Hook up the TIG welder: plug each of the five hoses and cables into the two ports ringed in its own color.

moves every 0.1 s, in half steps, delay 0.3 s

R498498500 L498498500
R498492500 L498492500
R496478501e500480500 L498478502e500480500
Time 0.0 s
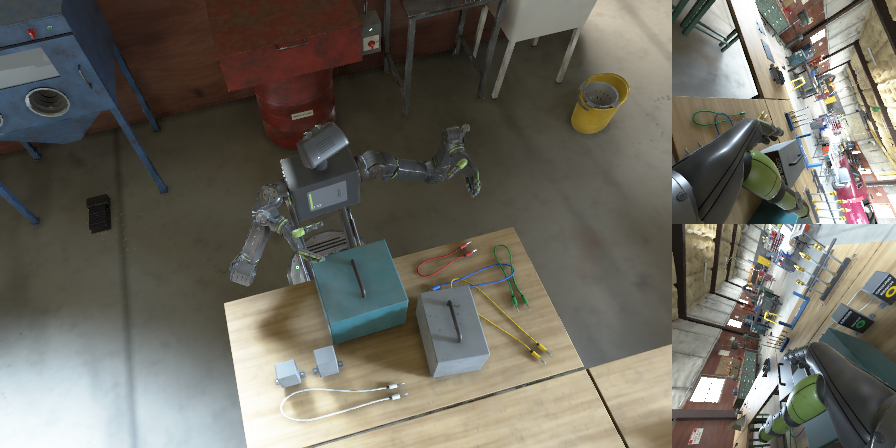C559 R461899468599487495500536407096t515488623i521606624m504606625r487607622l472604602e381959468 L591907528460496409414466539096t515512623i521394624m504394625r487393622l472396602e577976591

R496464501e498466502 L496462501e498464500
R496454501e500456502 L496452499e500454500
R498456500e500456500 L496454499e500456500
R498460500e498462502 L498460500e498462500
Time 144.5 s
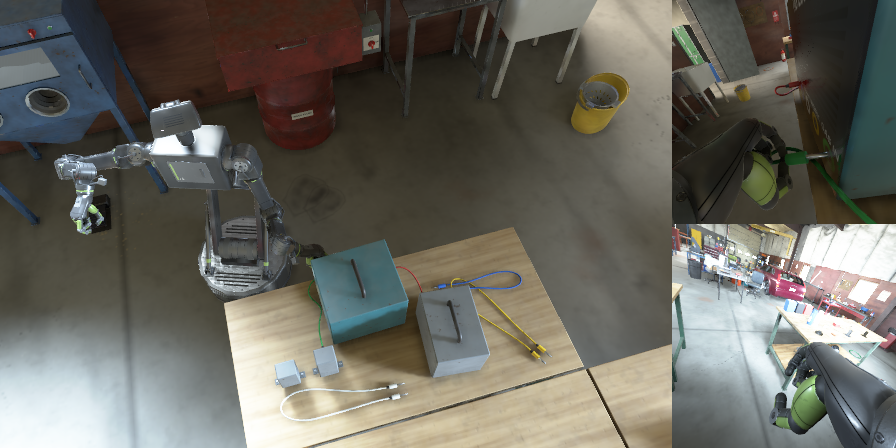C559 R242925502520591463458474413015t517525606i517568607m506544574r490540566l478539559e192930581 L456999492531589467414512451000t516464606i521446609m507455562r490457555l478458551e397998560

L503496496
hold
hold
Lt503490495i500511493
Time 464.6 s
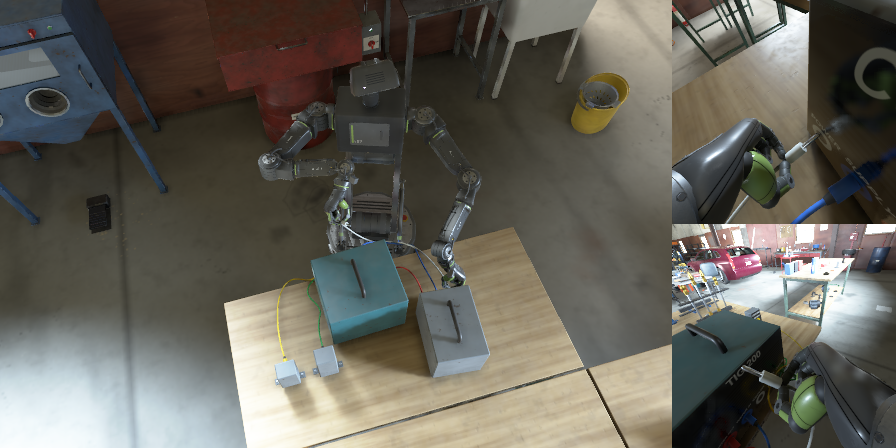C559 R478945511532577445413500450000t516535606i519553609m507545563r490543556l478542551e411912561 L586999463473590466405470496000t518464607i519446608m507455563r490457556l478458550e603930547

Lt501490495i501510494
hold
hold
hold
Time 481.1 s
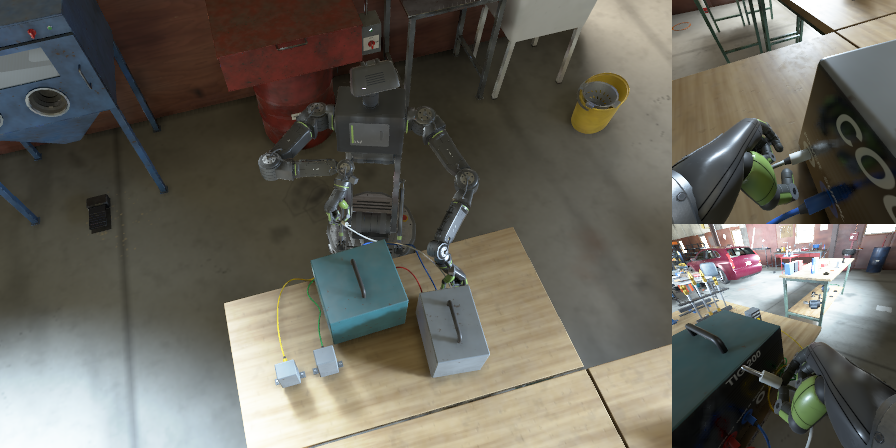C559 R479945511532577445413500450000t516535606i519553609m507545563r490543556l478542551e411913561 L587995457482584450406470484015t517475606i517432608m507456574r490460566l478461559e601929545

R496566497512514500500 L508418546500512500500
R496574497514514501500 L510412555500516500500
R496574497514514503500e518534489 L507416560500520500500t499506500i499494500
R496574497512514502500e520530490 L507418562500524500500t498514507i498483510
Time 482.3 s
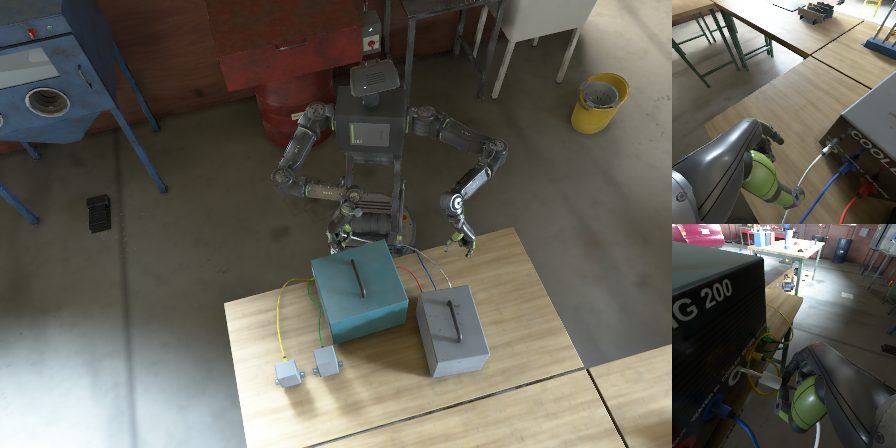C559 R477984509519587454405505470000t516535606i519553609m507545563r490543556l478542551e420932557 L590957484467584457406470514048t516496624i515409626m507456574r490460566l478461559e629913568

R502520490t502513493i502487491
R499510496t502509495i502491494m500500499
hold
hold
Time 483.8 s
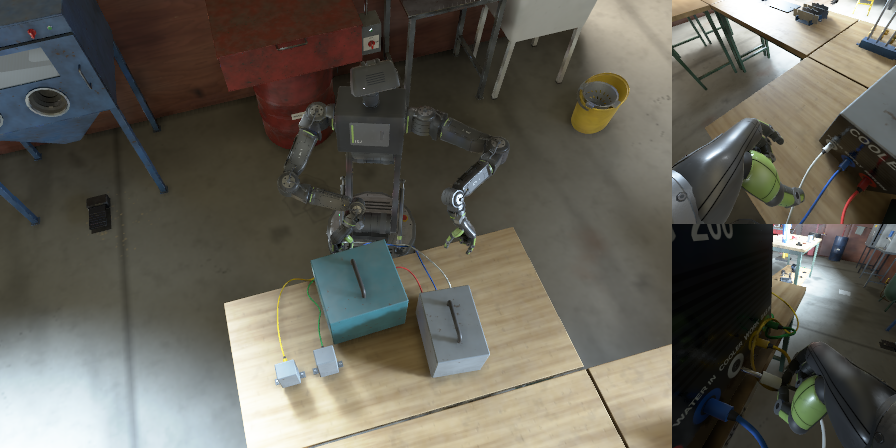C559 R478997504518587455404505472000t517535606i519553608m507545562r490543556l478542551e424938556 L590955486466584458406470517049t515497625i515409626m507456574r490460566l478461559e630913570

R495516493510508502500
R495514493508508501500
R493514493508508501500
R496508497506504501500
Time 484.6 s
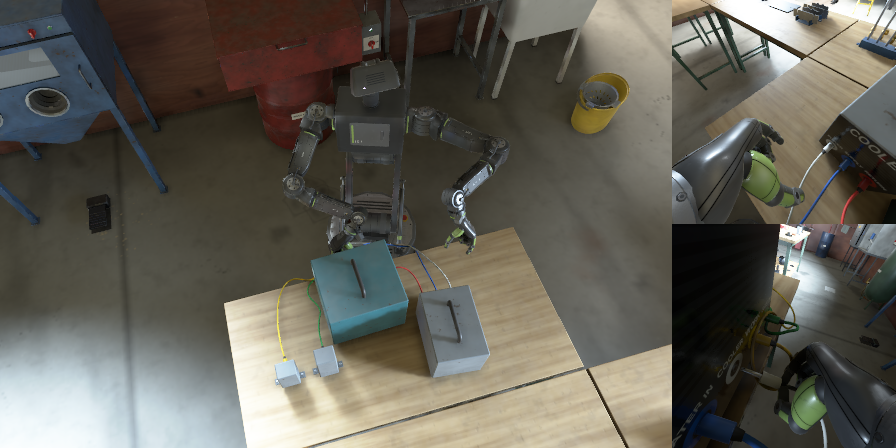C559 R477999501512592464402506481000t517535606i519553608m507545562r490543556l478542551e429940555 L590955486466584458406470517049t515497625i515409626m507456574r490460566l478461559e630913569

hold
hold
R498500500
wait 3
R506486501
R510474500
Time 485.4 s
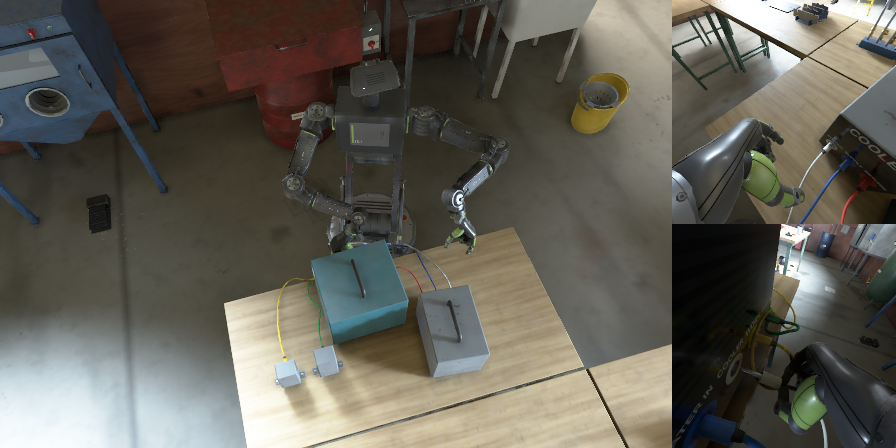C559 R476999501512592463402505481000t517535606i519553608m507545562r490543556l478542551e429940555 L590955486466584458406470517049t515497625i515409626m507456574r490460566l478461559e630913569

R508480499
R502496498e507492495
R496504499
R494504499
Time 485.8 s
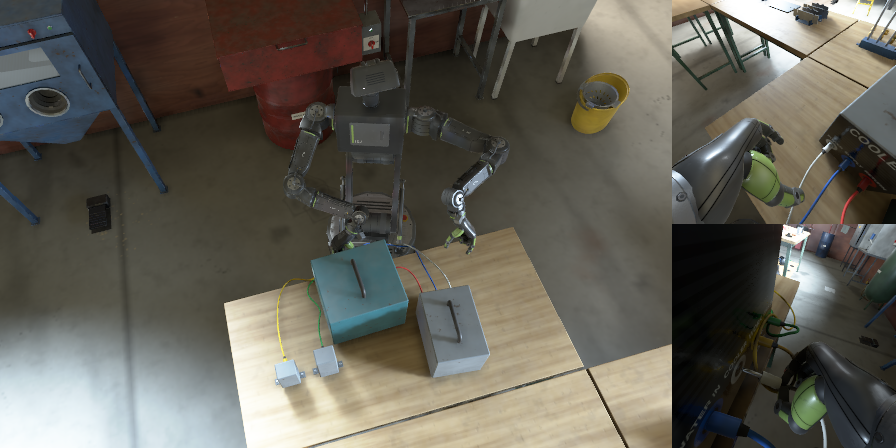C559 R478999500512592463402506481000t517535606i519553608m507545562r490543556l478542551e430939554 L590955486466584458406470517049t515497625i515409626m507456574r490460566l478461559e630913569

R496506499
R498504500
R498500500
R498498498
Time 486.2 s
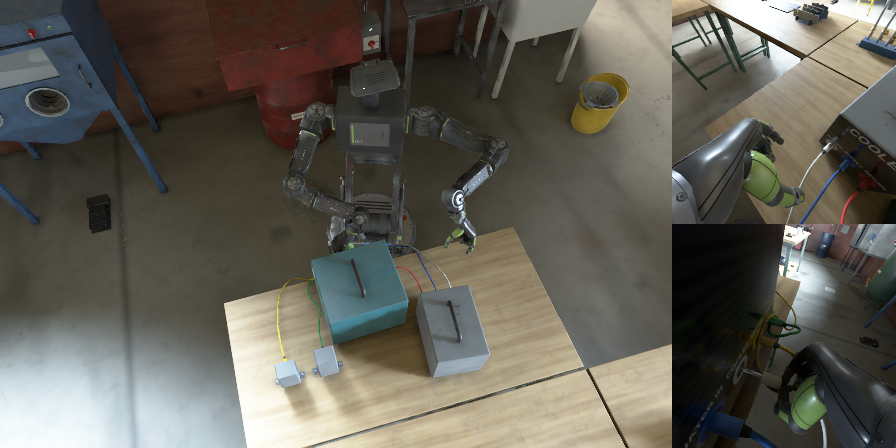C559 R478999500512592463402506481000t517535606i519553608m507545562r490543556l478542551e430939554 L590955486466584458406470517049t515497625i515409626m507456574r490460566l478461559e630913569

R500496498
R500494498t502512494i502489493m500500501
Rt503514493i503487492
R498498500t503515492i503486490
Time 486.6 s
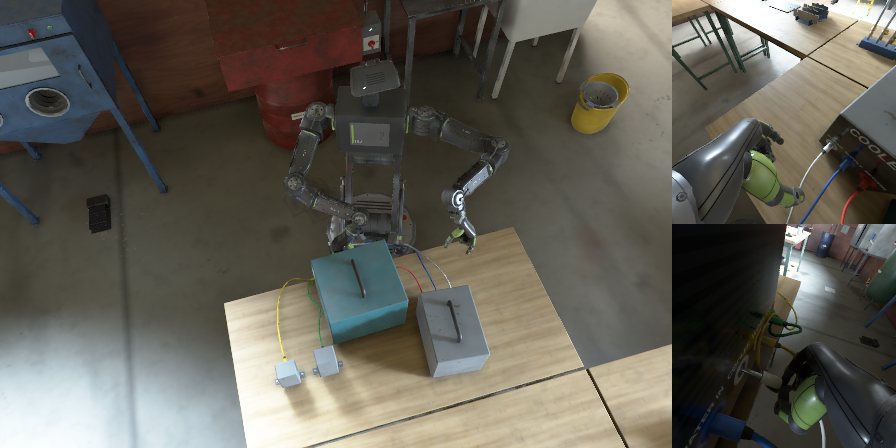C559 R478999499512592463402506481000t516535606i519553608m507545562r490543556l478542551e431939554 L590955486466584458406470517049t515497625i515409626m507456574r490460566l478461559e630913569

Rt503517491i503484489
Rt503519489i504483487
Ri504482487
hold
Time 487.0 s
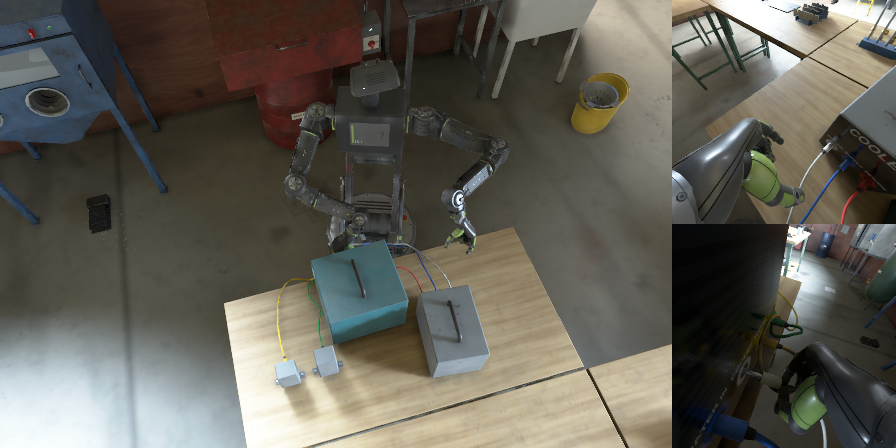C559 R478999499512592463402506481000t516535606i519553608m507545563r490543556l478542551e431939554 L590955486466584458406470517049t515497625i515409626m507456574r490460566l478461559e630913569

Rt503517490i503484488
Rt503513493i503488492m500500499
Rt502509496i502491495
R500492500
R500486500498500500500t502512494i502489493
R502484498494500499500t502511494i502490493
R503484496494500499500t502512494i502489492
R503484494493500497500t503514493i502487491m500500501
R503484494489500496500t503515492i502485490
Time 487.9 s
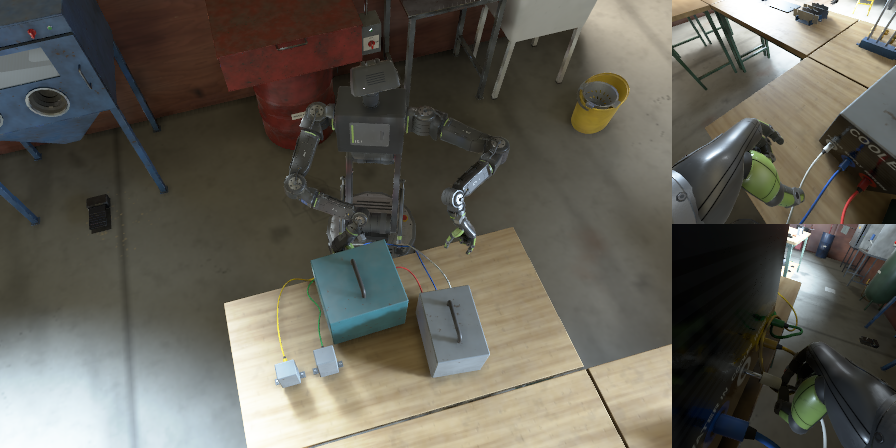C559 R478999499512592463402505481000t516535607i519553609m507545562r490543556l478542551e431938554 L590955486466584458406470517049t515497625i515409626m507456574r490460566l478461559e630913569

R503490493489500496500t503517491i503484489
R503494493489500496500t504519489i504483487
R504494491487500495500t504520488i504482487
R505494487486500497500
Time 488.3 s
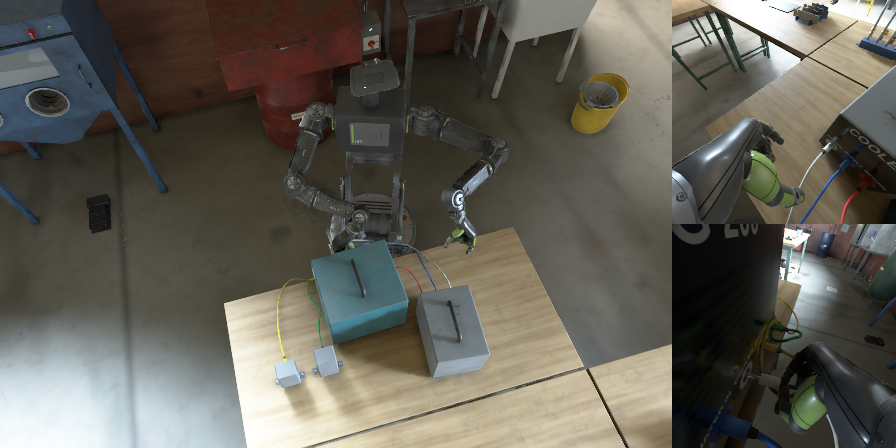C559 R479997498514590458402506481000t516536606i519553608m507545562r490543556l478542551e430938554 L590955486466584458406470517049t515497625i515409626m507456574r490460566l478461559e630913569

R503494486
hold
hold
hold
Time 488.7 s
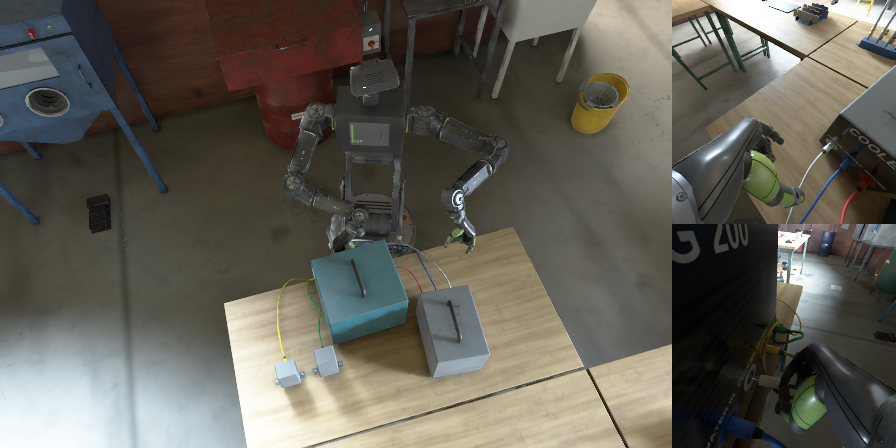C559 R479997496515586451402507481000t516536606i519553608m507545563r490543556l478542551e430939554 L590955486466584458406470517049t515497625i515409626m507456574r490460566l478461559e629913569

R501496496
R500496498
R500496502
R497496504
R500496502
R500496498
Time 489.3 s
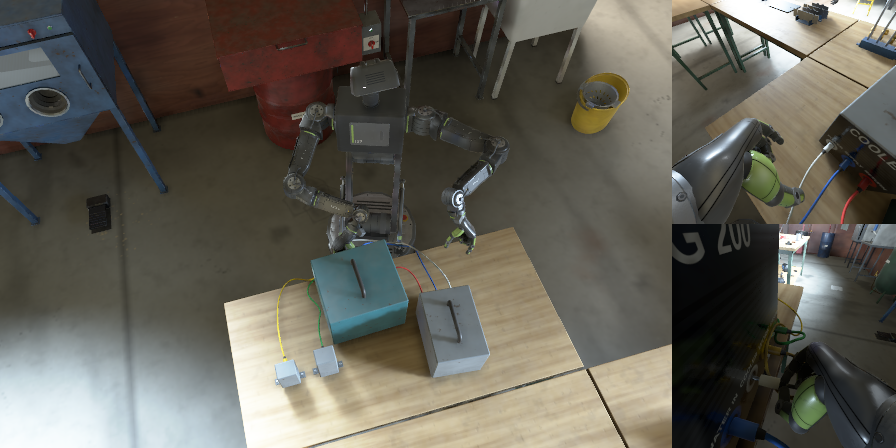C559 R480997496515586450402506481000t516536606i519553608m507545563r490543556l478542551e430939554 L590955486466584458406470517049t515497625i515409626m507456574r490460566l478461559e629913569

R503496493t504518489i504483488
R504494489t504519488i504482487
R505494483498500498500
R508494477e514488492
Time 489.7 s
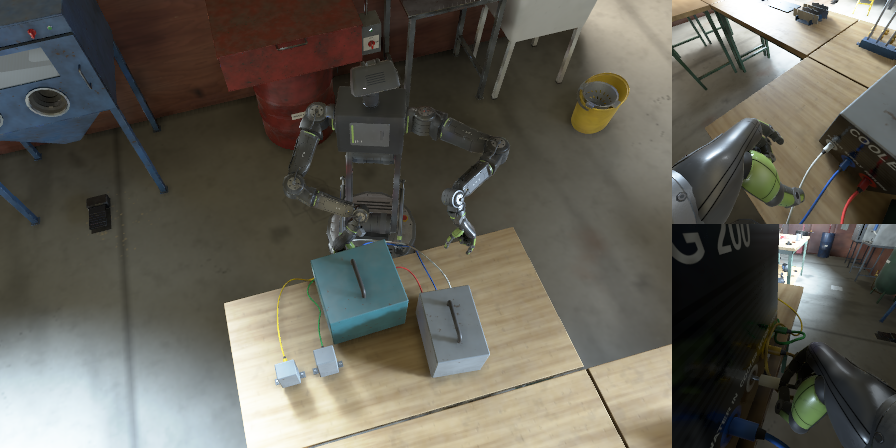C559 R480997496515586450402506481000t516536606i519553608m507545563r490543556l478542551e430939554 L590955486466584458406470517049t515497625i515409626m507456574r490460566l478461559e630913569

R509494473e518490491
R510492469
R507496475
R505494483
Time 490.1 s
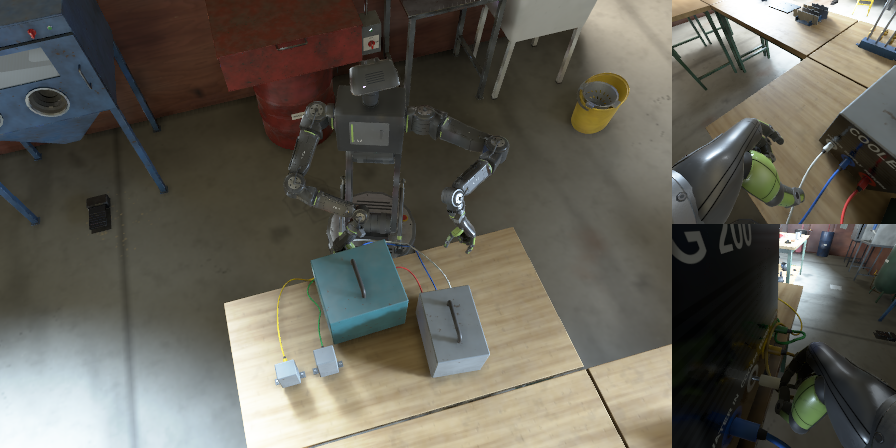C559 R480997496515586451402507482000t515536606i519553608m507545563r490543556l478542551e431939554 L590955486466584458406470517049t515497625i515409626m507456574r490460566l478461559e629913569

R510494481
hold
R508494481
hold
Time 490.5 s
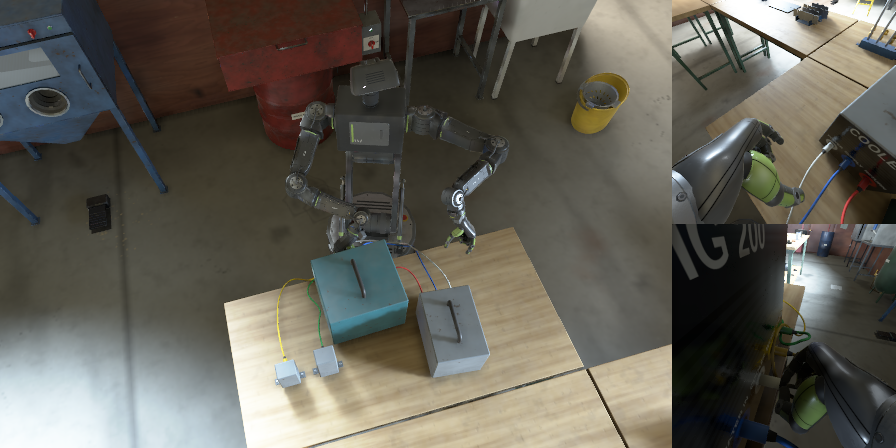C559 R481997493515586451402507482000t516536606i519553608m507545563r490543556l478542551e433938553 L590955486466584458406470517049t515497625i515409626m507456574r490460566l478461559e629913569

hold
hold
hold
R506494479
R504494476
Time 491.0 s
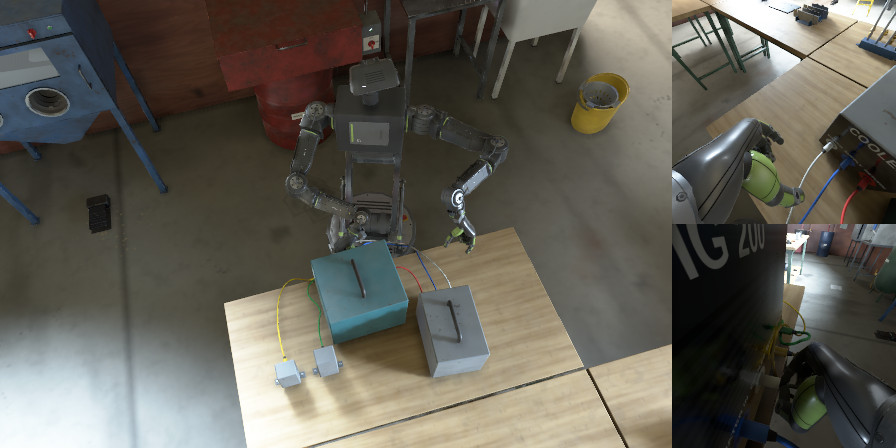C559 R481997493515586451402507482000t516536606i519553608m507545563r490543556l478542551e433938553 L590955486466584458406470517049t515497625i515409626m507456574r490460566l478461559e629913569

R505496474
R502496476
R501496486
R498496498
R497496504
R497498507
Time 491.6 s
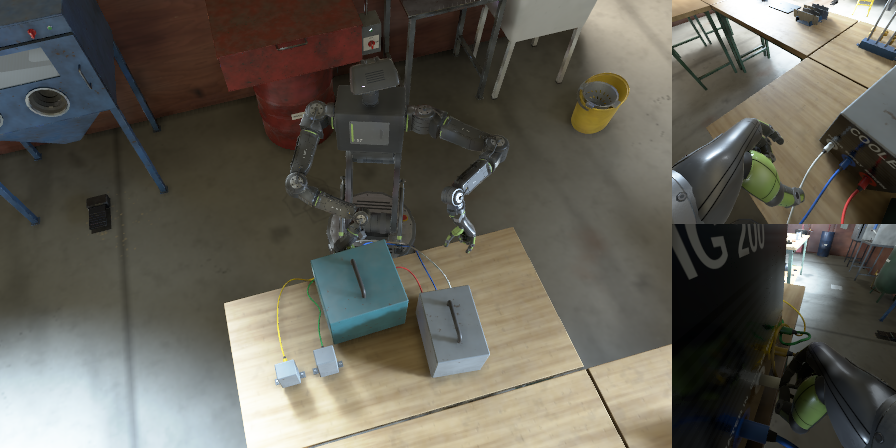C559 R481997493515586451402507481000t516536606i519553608m507545563r490543556l478542551e433939553 L590955487466584458406470517049t515497625i515409626m507456574r490460566l478461559e629913569

hold
hold
R497498504t504518490i504483489
Rt504519488i504482487
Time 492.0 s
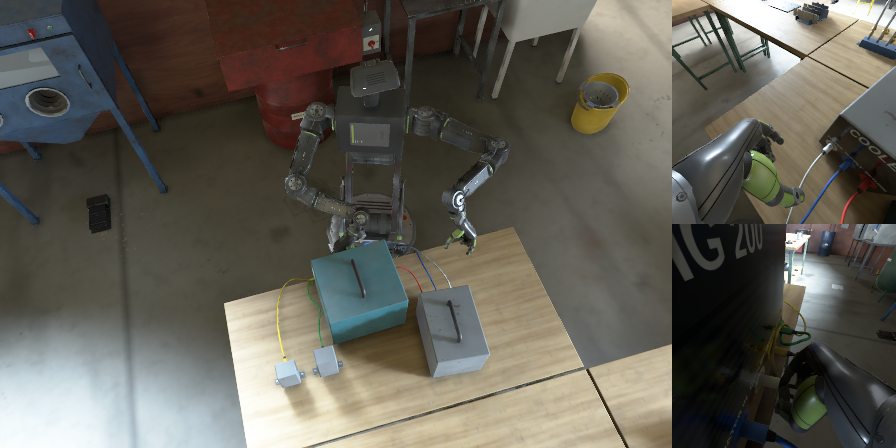C559 R481997493516585450402507481000t516536606i519553608m507545563r490543556l478542551e431939554 L591956485466584458406470517049t515497625i515409626m507456574r490460566l478461559e629913569

hold
hold
Rt504517490i504485489m500500501r500500501
Rt503507496i501496495m500499505r500499502l501498502
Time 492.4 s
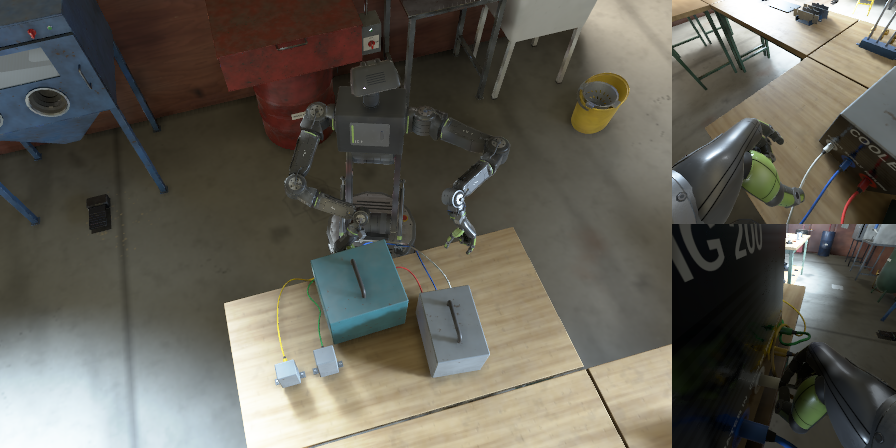C559 R481997493516585450402507481000t516536606i519553608m507545563r490543556l478542551e431939554 L591955486466584458406470517049t515497625i515409626m507456574r490460566l478461559e630913570

Rt502495499i499510499m499500506r500498505l501499505
Rt501490501i498515500m499499506r500498508l500498505
Rt500489502i498515500m500500503
Rt500493500i499507500m500500502r500499505
Rt500498499m500500504r500500502l500500502
Rt500501499
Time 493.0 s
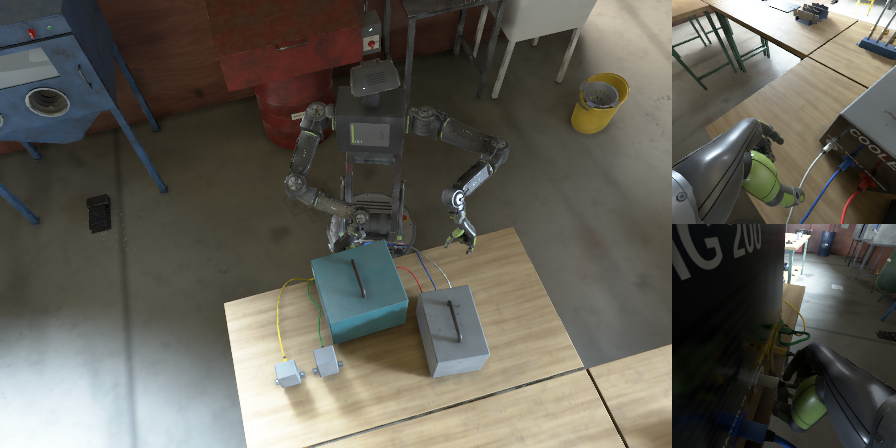C559 R480997494516585450402507481006t517531606i518562607m506544569r490541561l479540555e431939554 L590955486466584458406470517049t515497625i515409626m507456574r490460566l478461559e630913570

hold
Rm500500502l501500501
Rl501500501
hold
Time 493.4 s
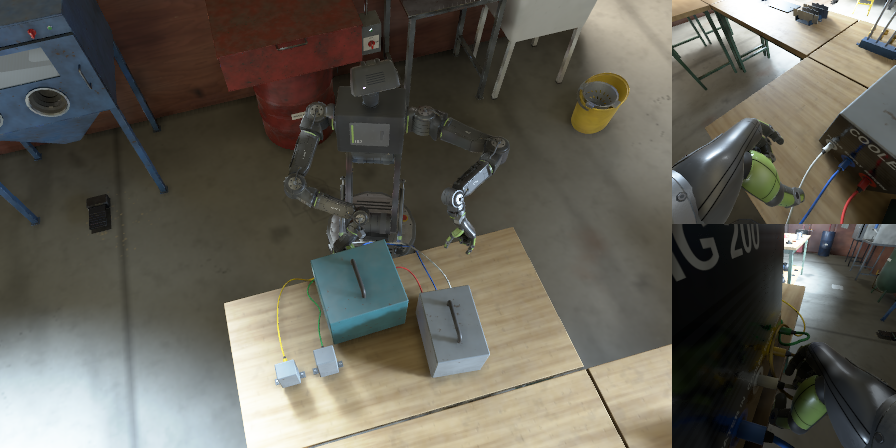C559 R480997494516585450402507481016t517525606i517569607m506544573r490540566l478540558e431939554 L590955486466584458406470517049t515497625i515409626m507456574r490460566l478461559e630913570

Rl500499501
R498498502
hold
R497488507
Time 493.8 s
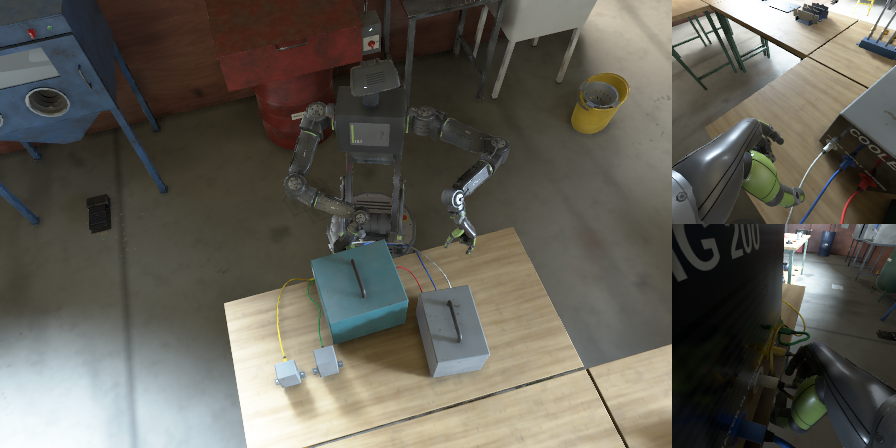C559 R480997494516585450402507481015t517526606i517569607m506543574r490540566l479540559e431939554 L590955486466584458406470517049t515497625i515409626m507456574r490460566l478461559e630913570

R493470515
R487446524500498500500i500499500e475472502
R481424537500492500500e460456505
R475416546500486500500e444454514
R468416551500482500500e437456523
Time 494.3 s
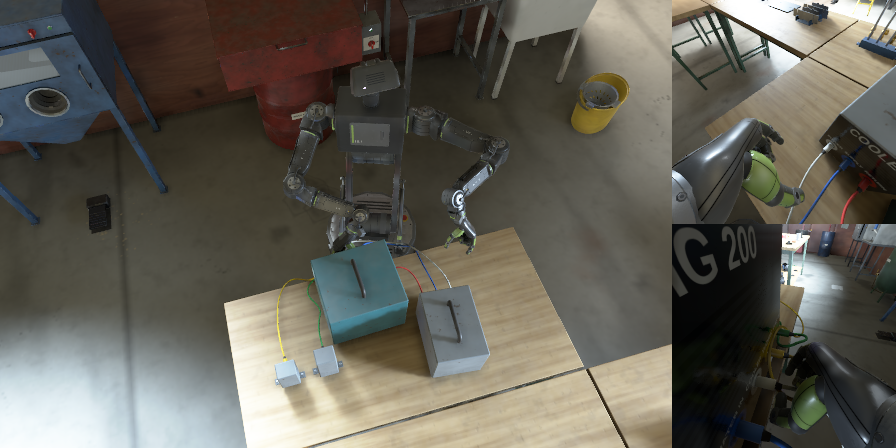C559 R480994495516585450402507481015t517526606i517569607m506544575r490540566l479539560e430938554 L590955486466584458406470517049t515497625i515409626m507456574r490460566l478461559e630913569

R464418552500478500500t498488503i498512503e433454530
R463420554500474500500t498484511i497520516e428454539
R466426551500474500500t499482516i499520517e431458544
R470438543502478500500t501488513i500511510e441462542
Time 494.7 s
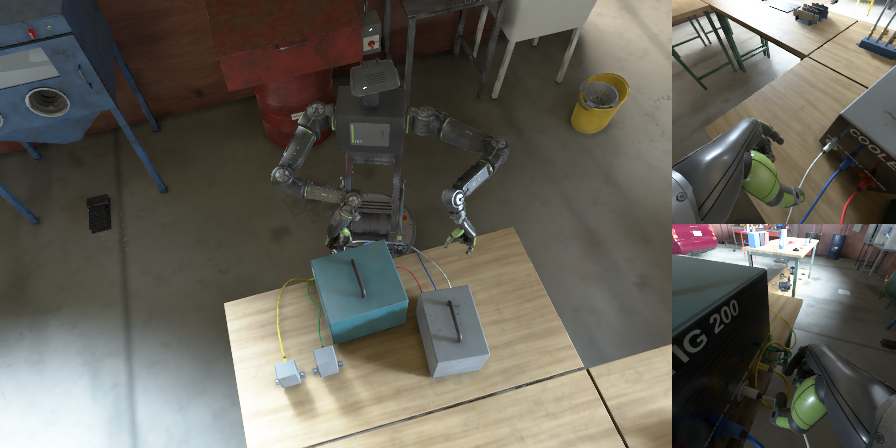C559 R475977504520585451404507472015t517526606i517568607m506544575r490540566l479539560e418928557 L590955486466584458406470517049t515497625i515409626m507456574r490460566l478461559e630913570

R475450534500482500500
R481464525500486500500t500499502
R489474516500492500500t499499501
hold
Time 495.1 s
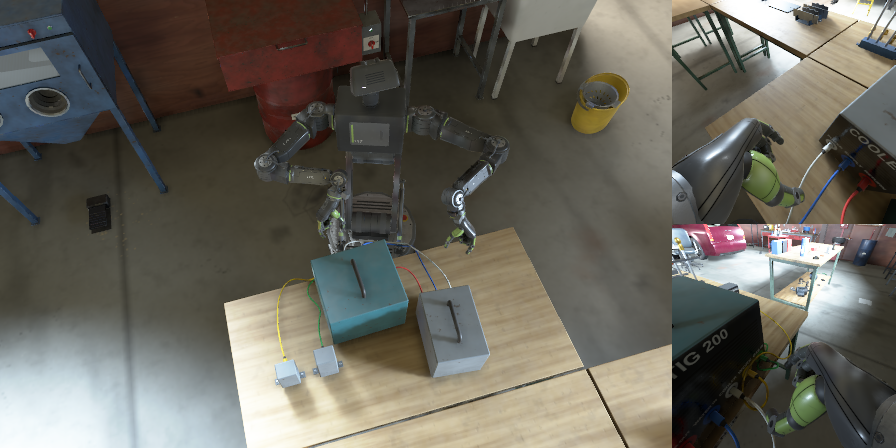C559 R468962514529585456411506455046t516506622i515591625m506544575r490540566l479539560e404919566 L590955486466584458406470517049t515497625i515409626m507456574r490460566l478461559e630912570

hold
hold
hold
R497498504
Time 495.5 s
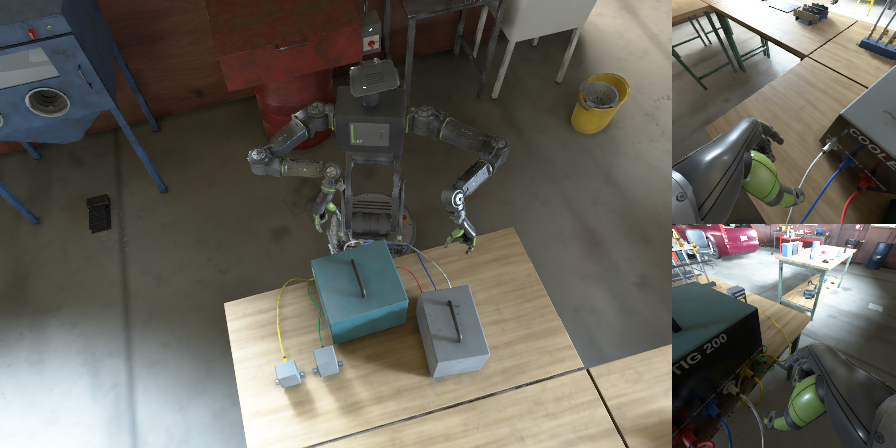C559 R465956518531585458414506449048t516504625i515591625m506544575r490540566l479539560e399916570 L590955486466584458406470517049t515497625i515409626m507456574r490460566l478461559e630913569

hold
hold
hold
hold
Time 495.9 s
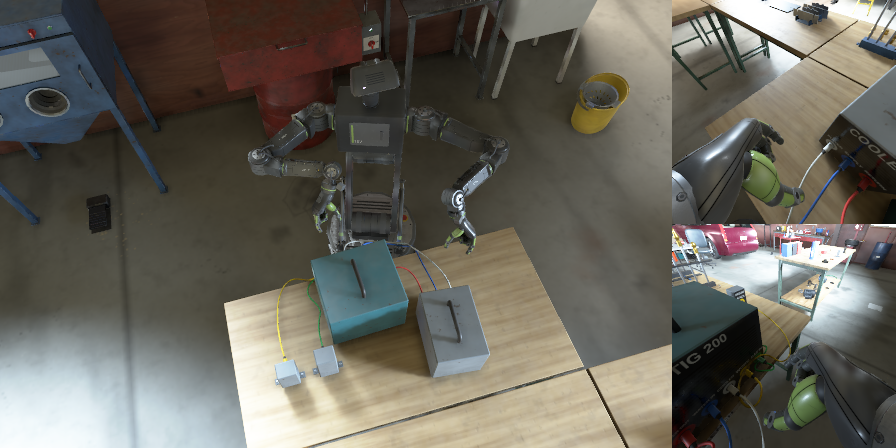C559 R465957518531585458414506449049t515503625i515591625m506544575r490540566l479539560e399916570 L590955486466584458406470517049t515497625i515409626m507456574r490460566l478461559e630913569

hold
hold
hold
hold
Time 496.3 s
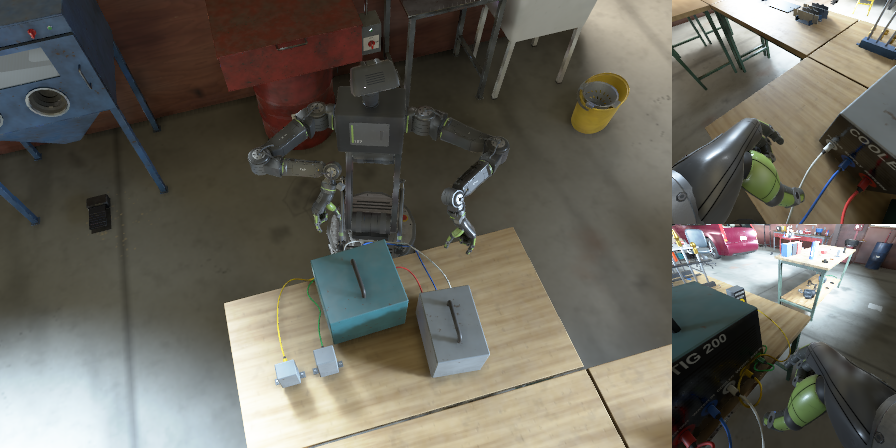C559 R465957518531585458414506449049t515503625i515591625m506544575r490540566l479539560e399916570 L590955486466584458406470517049t515497625i515409626m507456574r490460566l478461559e630913570

hold
hold
hold
hold
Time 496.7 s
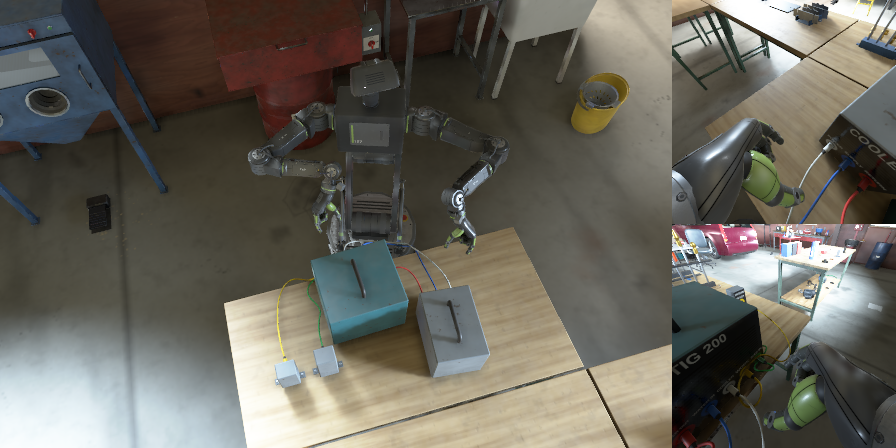C559 R465957518531585458414506449049t515503625i515591625m506544575r490540566l479539560e399916570 L590955486466584458406470517049t515497625i515409626m507456574r490460566l478461559e630913570

done
